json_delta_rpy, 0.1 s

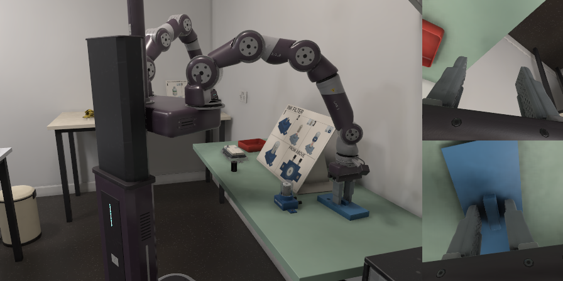R 319 -559 832, 0 1 -100, -91 41 0, 32. L 561 275 995, 37 6 -93, -1 100 6, 63. Base. Camera -666 -948 1284, 68 69 -25, 71 -71 -1

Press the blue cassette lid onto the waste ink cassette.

{"right": {"position": {"x": -0.5, "y": -0.4, "z": 0.0}}}
